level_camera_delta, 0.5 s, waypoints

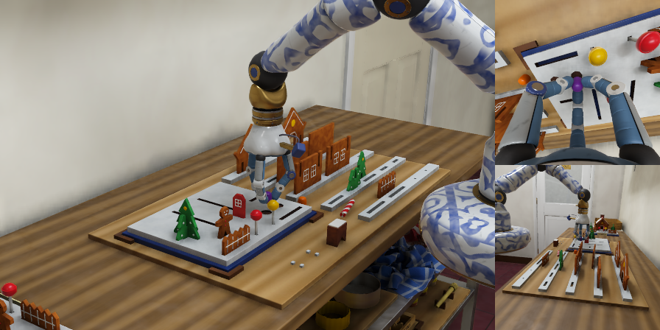R 45 541 1318, 1 100 -1, -99 1 -17, 13, tips 0 -15 146, 13 8 146, -11 7 145. Camera 1397, 0 34 94, 100 -1 0

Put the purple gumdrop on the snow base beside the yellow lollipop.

R501512502500500500487t500507497i492494496m505497497
